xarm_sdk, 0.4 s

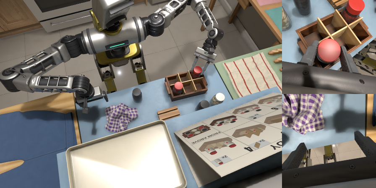R 327 -187 981, 0 0 -100, 0 -100 0, 110. L 288 397 933, 48 -50 -72, -72 -69 0, 48. Base. Camera 713 -22 1849, -38 7 -92, 28 96 -4
right.set_servo_cartesian([326.7, -187.4, 981.4, -180.0, 0.0, 0.0])
right.set_gripper_position(850)
left.set_servo_cartesian([287.8, 397.2, 932.7, -179.9, -44.2, -46.1])
left.set_gripper_position(371)
base.move(0.0, 0.0, 0.0)

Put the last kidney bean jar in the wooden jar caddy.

right.set_servo_cartesian([326.6, -187.5, 981.4, -180.0, 0.0, 0.0])
left.set_servo_cartesian([288.5, 396.6, 931.7, -179.9, -44.2, -46.1])
left.set_gripper_position(296)
